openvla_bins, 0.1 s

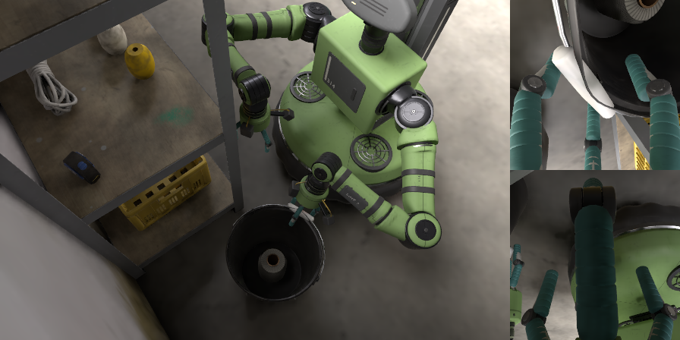R 1 -98 1198, 1 44 90, -58 -73 36, 102. L 130 136 1223, -25 63 74, -54 55 -64, 65. Camera 1406, -1 -44 -90

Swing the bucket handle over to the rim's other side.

128 128 128 128 128 128 255 128 130 132 132 130 127 162
